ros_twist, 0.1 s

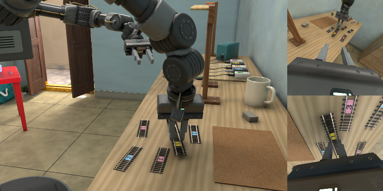R 417 -619 26, 11 22 -97, -89 46 0, 17. L 517 -257 151, -18 -91 -38, -98 19 1, 41. Camera 24 -1162 376, 45 83 -33, 88 -47 0

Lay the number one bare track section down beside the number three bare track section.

right_twist: {linear: {x: -0.005, y: -0.001, z: -0.030}, angular: {x: 0.00, y: 0.00, z: 0.00}}
right_gripper: {position: 0.000}
left_twist: {linear: {x: 0.000, y: 0.000, z: 0.000}, angular: {x: 0.00, y: 0.00, z: 0.00}}
left_gripper: {position: 0.041}
